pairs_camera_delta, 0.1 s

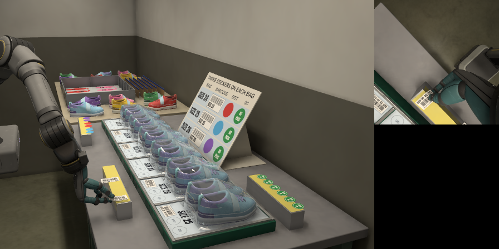R -202 190 971, 81 39 44, -47 88 9, 0, tips 13 34 105, 14 45 106, 5 36 62. Base. Camera 505, 1 -95 -30

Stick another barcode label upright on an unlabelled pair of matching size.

position x=+0 y=-1 z=+0 thumb thumb_x=+1 thumb_y=+7 thumb_z=-3 index index_x=+1 index_y=-6 index_z=-3 middle middle_x=+0 middle_y=+0 middle_z=-3
